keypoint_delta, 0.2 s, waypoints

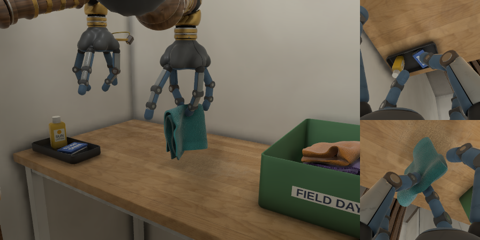R 14 171 805, 0 100 1, 61 1 -79, 7, tips 0 -11 180, 73 0 179, -1 15 181, -116 0 177. L -252 131 960, 0 100 0, 99 0 -16, 38, tips 0 12 179, 116 0 177, 0 -45 178, -129 0 171. Base. Camera 339, 0 25 97, 100 0 0

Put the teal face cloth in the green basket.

R518492498504500492497499504t500506497i500500500m501492496r500500500 L500500500495500501504500499t500500500i500500500m500500500r500500500 B500500500
